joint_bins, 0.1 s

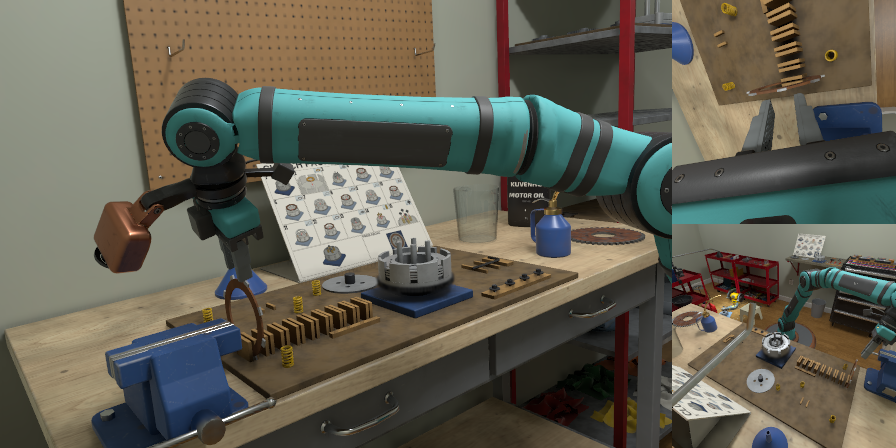R joints -50 26 57 -27 97 -35, 679 576 167, 34 -30 -89, -92 9 -38, 24. Camera 3 968 361, 75 -64 -19, -66 -75 -8

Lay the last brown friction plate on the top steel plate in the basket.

129 128 130 128 127 128 56
